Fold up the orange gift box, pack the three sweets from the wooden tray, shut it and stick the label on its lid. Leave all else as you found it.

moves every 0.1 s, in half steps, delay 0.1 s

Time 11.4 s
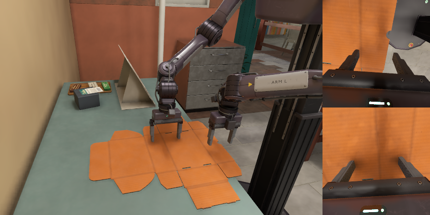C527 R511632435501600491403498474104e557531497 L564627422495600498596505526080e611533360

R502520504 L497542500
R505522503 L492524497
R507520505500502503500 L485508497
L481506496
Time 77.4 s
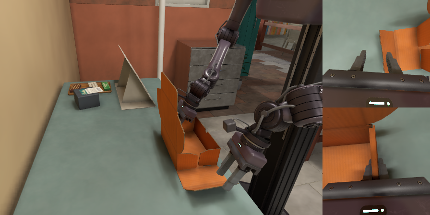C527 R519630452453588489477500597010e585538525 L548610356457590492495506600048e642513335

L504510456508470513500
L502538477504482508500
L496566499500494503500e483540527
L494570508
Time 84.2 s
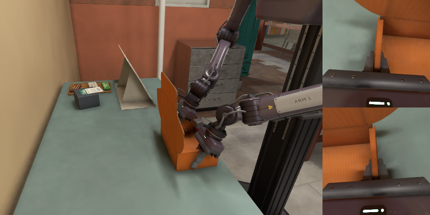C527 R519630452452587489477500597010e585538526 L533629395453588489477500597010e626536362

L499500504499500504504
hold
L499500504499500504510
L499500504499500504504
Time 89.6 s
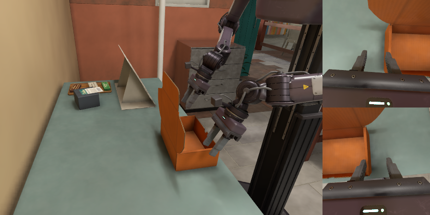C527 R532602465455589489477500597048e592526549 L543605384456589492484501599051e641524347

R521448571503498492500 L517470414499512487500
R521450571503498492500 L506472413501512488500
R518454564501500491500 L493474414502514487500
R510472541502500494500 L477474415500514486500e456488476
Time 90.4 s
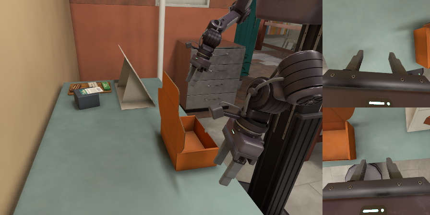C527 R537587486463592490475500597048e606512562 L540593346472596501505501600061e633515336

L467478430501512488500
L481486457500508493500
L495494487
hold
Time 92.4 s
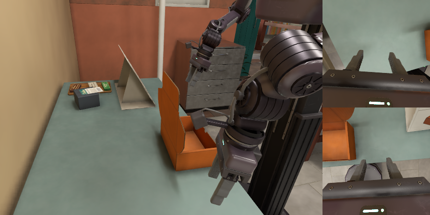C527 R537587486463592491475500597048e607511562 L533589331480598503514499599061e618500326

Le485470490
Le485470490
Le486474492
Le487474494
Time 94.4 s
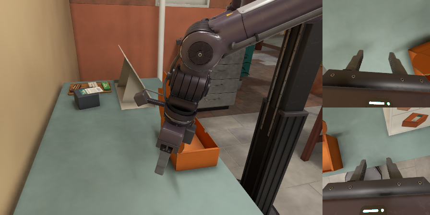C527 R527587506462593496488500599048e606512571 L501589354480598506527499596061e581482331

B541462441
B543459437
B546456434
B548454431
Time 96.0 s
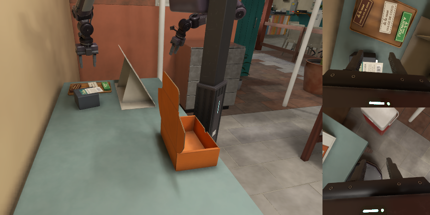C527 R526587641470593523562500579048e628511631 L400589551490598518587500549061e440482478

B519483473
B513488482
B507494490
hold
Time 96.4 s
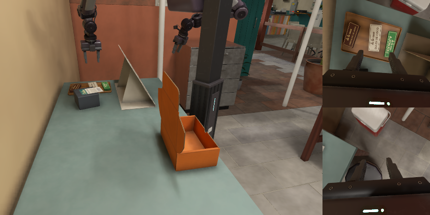C527 R531587653472593525568500574048e633511636 L399589573491598518590500543061e433482500

hold
hold
hold
hold
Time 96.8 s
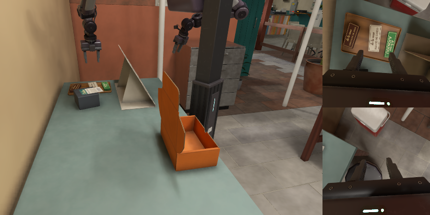C527 R531586652472592526568500574048e633511636 L399589572491598519591500543061e432482501

hold
hold
hold
hold
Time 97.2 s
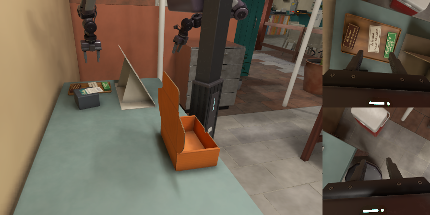C527 R531587653472593526568500574048e633511636 L399589573491598519591500542061e432482502

hold
R503502500 L503502500
R502514501e497518498 L502512501e499516504
R502530501e497534498 L502528501e498532503
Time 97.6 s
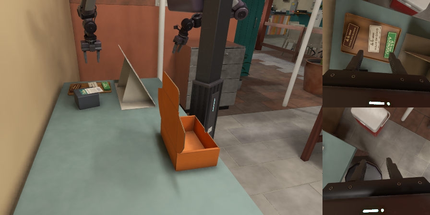C527 R531587653472592526568500574048e633511636 L399590573491598519591500542061e432482502

R501542498e497542500 L503542500e499542504
R502548497e498542503 L503548500e498544506
R504546498e499542502 L503544500e499544504
R503542500e498544499 L503538500e499542502
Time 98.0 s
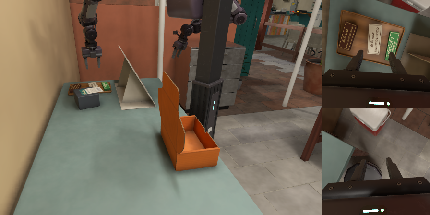C527 R531597653472593526568500574048e632519637 L399600573491598519591500542061e432491502

R503532500e499544494 L503530500e500538500
R503518500e500536493 L503516500e498528499
hold
L501498498
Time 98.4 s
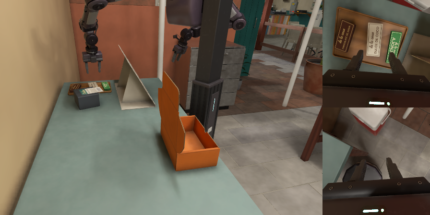C527 R531603653472592526568500574048e633527636 L399605573491598519591500542061e432499502

hold
hold
L502506501
L493534510
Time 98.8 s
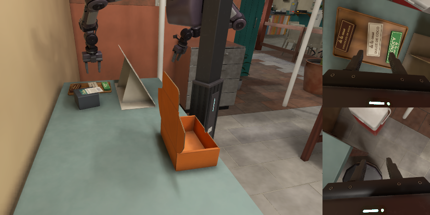C527 R531603653472592526568500574048e633528636 L399605573491598519591500542061e432499502

L486566520
L485578524
L486574520
L492558511
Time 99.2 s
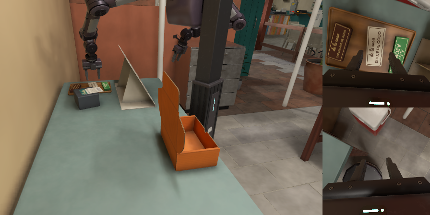C527 R531603653472593526568500574048e633528636 L395620577492598519591500542061e431505510

L498542503
L501534498
L503530500
L503518500
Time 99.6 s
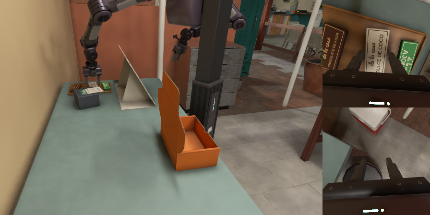C527 R531603653472592526568500574048e633528636 L394630578492598519591500542061e432512517

hold
hold
L501498498500502500496
hold
hold
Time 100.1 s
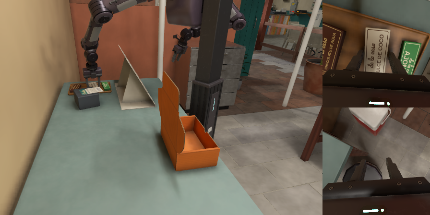C527 R531603653472592526568500574048e633528636 L394632578492598519591500542061e432514518

hold
hold
L503498500499500502496
hold
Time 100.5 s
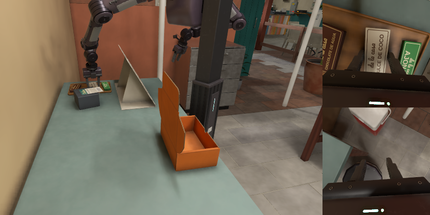C527 R531603653472592526568500574048e633528636 L394632578492598519591500542057e432514518

L503498500500500500496
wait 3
L501498498500500500496
hold
hold
L501464498
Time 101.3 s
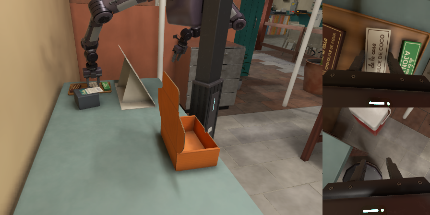C527 R531603653472592526568500574048e633528636 L394632578491598519591500542052e432514518

L502430497e489458470
L505410493e490446459
L509404487
L511400481
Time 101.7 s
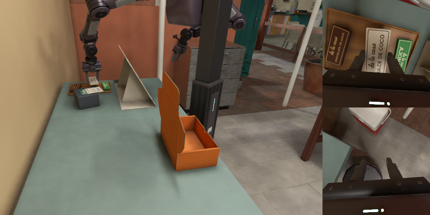C527 R531603653472593526568500574048e633528636 L395619577491598519591500542052e431506512

L512400479
L512400479
L512398479503498500500
L513396482504498501500
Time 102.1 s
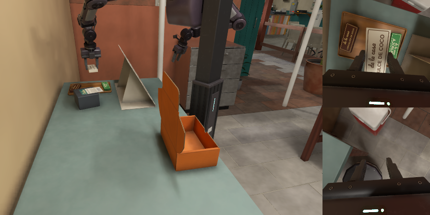C527 R531603653472592526568500574048e633528636 L397597573491598519591500542052e432496500

L514396483504498501500
L516398484506498502500
L515398486507496505500
L515396486507496505500
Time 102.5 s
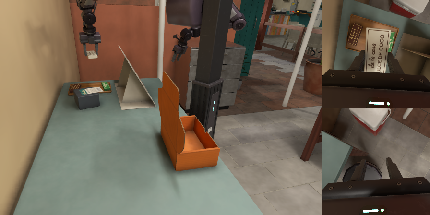C527 R531603653472592526568500574048e633528636 L400575569489597522590500543052e437489488

L515396486508498503500
L515398486506498502500
L514404488506496502500
L509440494
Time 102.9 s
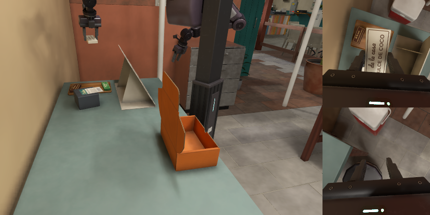C527 R531603653472592526568500574048e633528636 L403552565486595527589501546052e443485480

hold
L502498501
hold
hold
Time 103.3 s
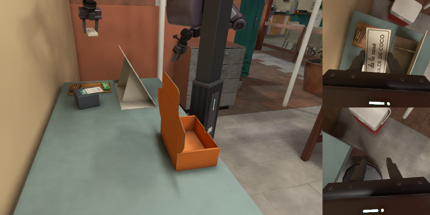C527 R531603653472593526568500574048e632528636 L403545565485595528588500547052e444484479

L504496498502500501500 B495500505
B487500514
B477499525
B468499534
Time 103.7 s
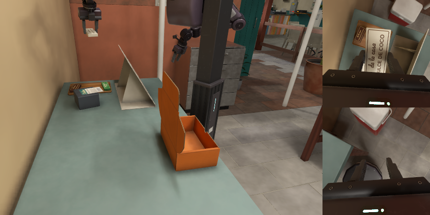C527 R530603651472593525566500575048e633528636 L404545561484595528587500548052e448484475

B460499543
B453498551
B446497557
L502498504 B441497562
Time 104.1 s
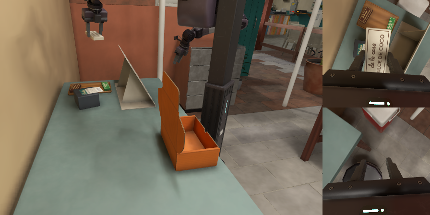C527 R533603636469593521556500583048e636527635 L420545530481595526580500559052e474483451

B438496567
B435495571
B433495572
B434496571
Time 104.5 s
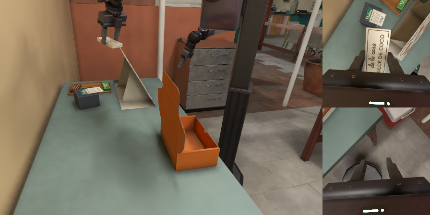C527 R539603614465593514538500593048e640528634 L450545487476595522567500575052e519484421

B435496571
B437496568
B441496564
B446497558
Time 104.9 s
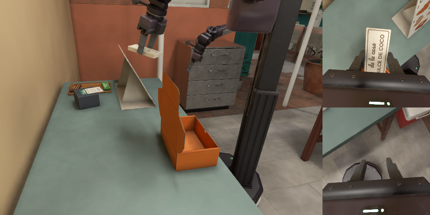C527 R551603592463592507517500599048e645528634 L492545449471595516549500587052e573484400

B453498551
B460498543
B468499535
B476500526
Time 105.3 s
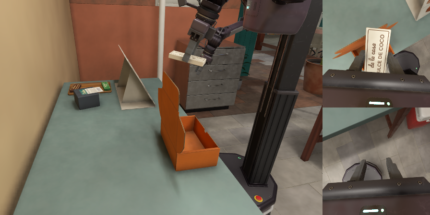C527 R563603579462592500500500600048e649528635 L528544428469594511534500594052e616484392

B485500516
B494500507
hold
hold
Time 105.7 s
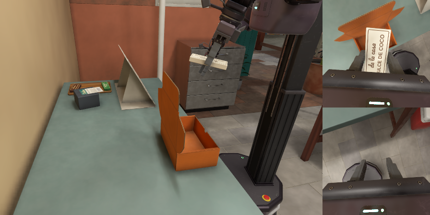C527 R568603574462592498495500600048e650528635 L541544421468594509528500596052e631484391

hold
hold
hold
hold
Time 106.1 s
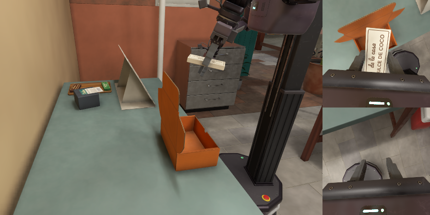C527 R566603575462593498495500600048e650528635 L540545422469595509529500596052e631484391

hold
hold
L501540491500488497500
L503580482499474494500
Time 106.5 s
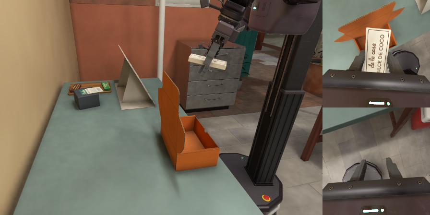C527 R567603574462592498495500600048e650528635 L540545422469595509529500596052e631484391

L502592480500470493500
L503592478500470493500
L503592478499470494500
L503592478499470494500
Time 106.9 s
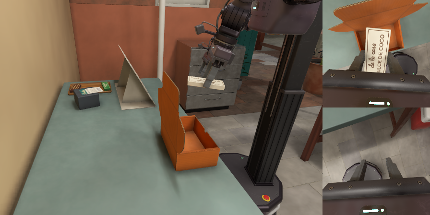C527 R567603574462592498495500600048e650528635 L540564417473596503508499600052e628486391

L502592480499472494500
L498592482499474494500
L493590483499478494500
L488590486500484497500e454528514
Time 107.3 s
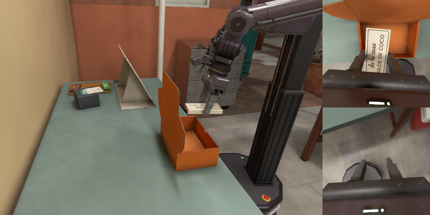C527 R567603574462592498495500600048e650528635 L540586412478597497486500599052e621491392

L480588490500490500500
L473582493
L481582496
L488578499
